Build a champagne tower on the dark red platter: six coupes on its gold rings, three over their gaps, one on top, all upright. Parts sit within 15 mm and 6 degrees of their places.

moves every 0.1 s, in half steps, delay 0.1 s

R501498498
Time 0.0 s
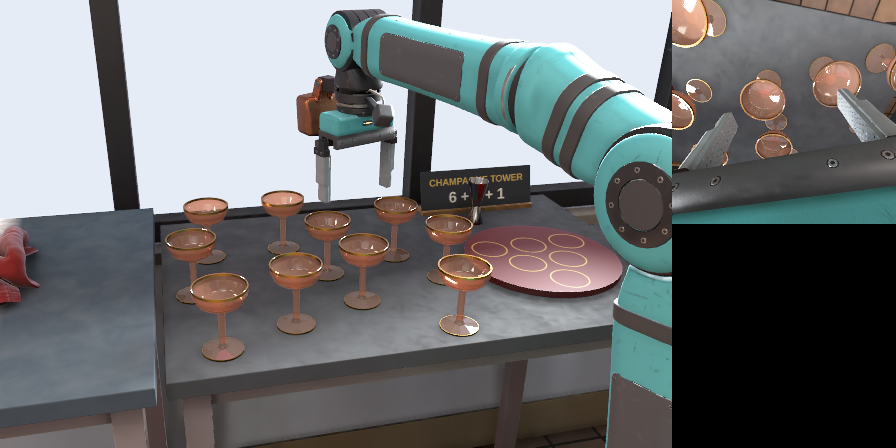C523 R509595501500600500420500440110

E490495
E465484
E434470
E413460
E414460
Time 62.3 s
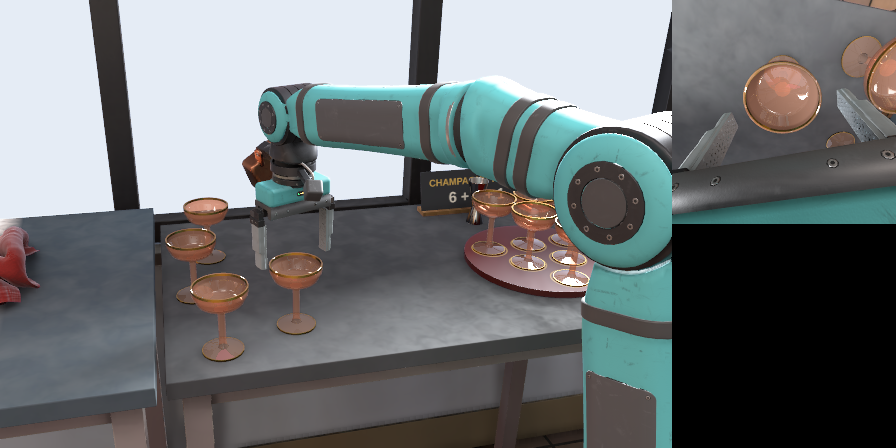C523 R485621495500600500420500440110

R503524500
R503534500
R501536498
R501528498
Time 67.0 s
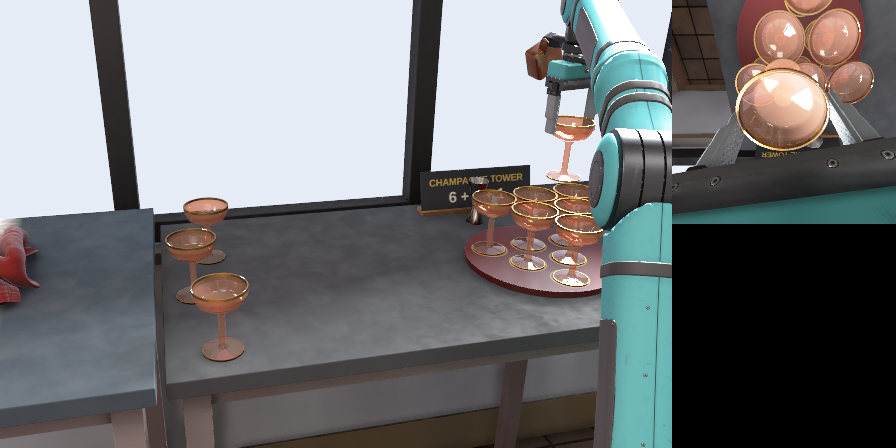C523 R613587568500600500411500455085

hold
hold
hold
hold
hold
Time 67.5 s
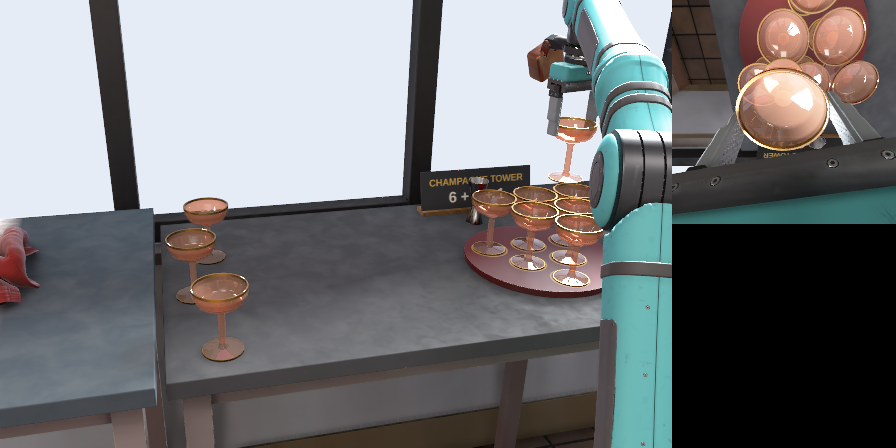C523 R614587569500600500411500455085

hold
R498496495
hold
hold
R497494496
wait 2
R499496497
hold
R500504496
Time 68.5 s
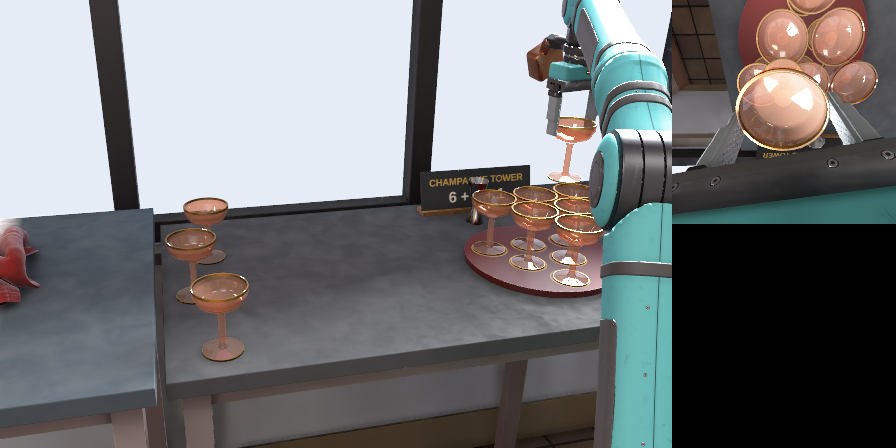C523 R614587568500600500411500455085

R500520496
R500532496
R500540496
R499538497500502500500
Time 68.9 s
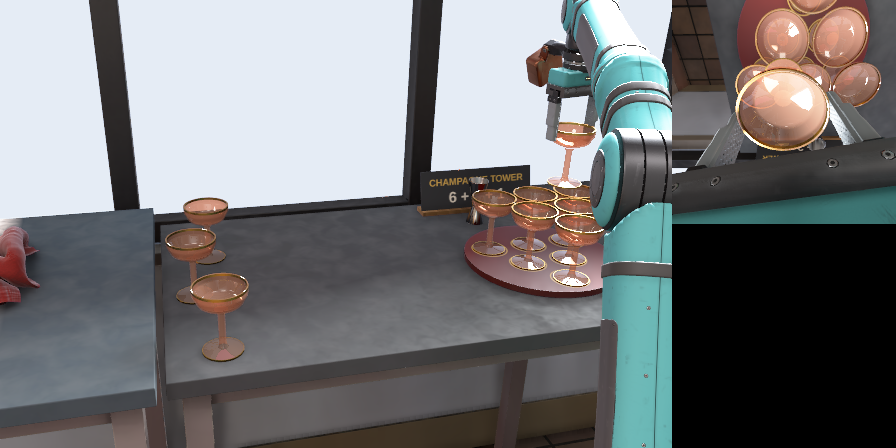C523 R614591568500600500411500455085

R499530497
R499520497
R499512497
hold
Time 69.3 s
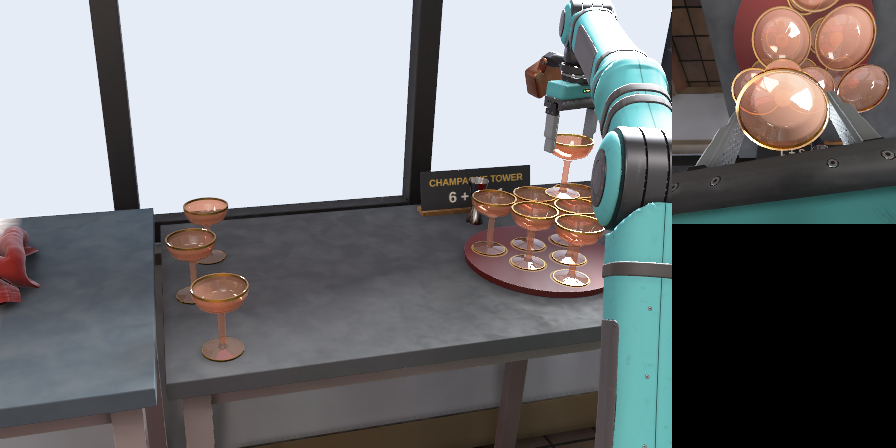C523 R614596568500600500410500455085

hold
R500498496500500500525
hold
hold
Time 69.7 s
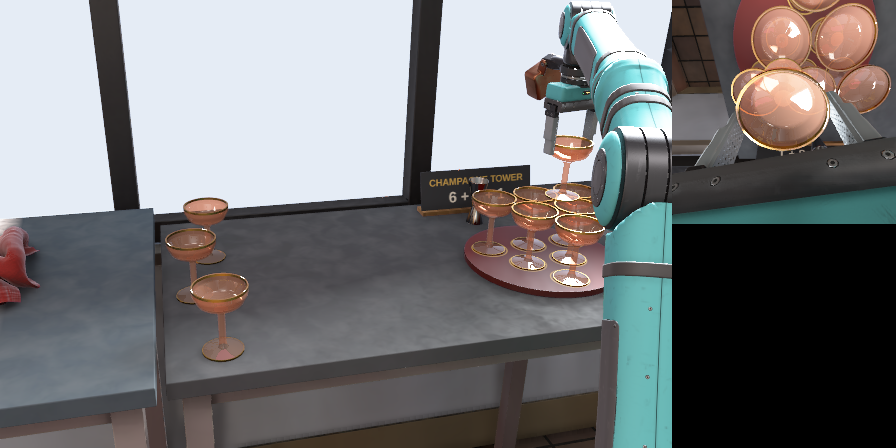C523 R614596568500600500410500455108

hold
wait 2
R499486497
R499470497
R493448496
